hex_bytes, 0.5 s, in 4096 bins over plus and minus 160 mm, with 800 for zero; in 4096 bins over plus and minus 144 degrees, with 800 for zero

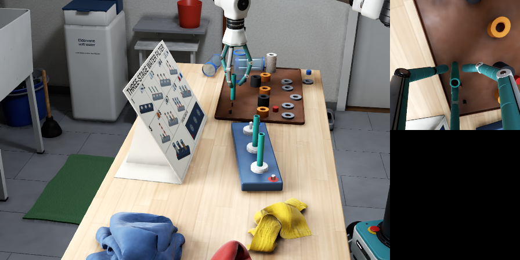R 138 754 1838, 0 100 0, 62 0 -79, 30, tips 0 -21 200, 19 11 200, -18 10 200. Base. Camera 1642, 0 46 89, 100 0 0

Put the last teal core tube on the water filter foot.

800800800800800800E6D80085A8007BF7D88018427DA801800800800
